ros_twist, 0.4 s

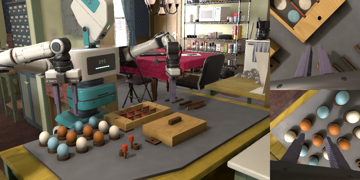R 404 -407 138, 0 0 -100, 76 65 0, 55. L 536 123 80, 0 0 -100, -75 67 0, 16. Base. Camera 1308 -964 494, -66 70 -26, 73 68 -3

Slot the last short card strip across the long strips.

right_twist: {linear: {x: 0.000, y: 0.000, z: 0.000}, angular: {x: 0.00, y: 0.00, z: 0.00}}
right_gripper: {position: 0.055}
left_twist: {linear: {x: 0.068, y: 0.145, z: -0.001}, angular: {x: 0.00, y: 0.00, z: 0.72}}
left_gripper: {position: 0.016}
cmd_vel: {linear: {x: 0.000, y: 0.000}, angular: {z: 0.000}}
